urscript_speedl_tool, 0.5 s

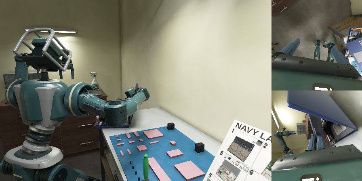R -64 288 1014, -50 37 78, 46 88 -13, 5. L -594 184 1366, 0 100 0, 95 0 -32, 110. Base. Camera 490, 0 21 98, 100 1 0

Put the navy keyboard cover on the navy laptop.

speedl(in_tool([-0.030, 0.052, 0.035, 0.13, -0.06, 0.62]), a=5) # right
rq_move(255) # right
speedl(in_tool([0.000, 0.000, 0.000, 0.00, 0.00, 0.00]), a=5) # left
rq_move(0) # left
set_base([0.000, 0.000, -0.002])
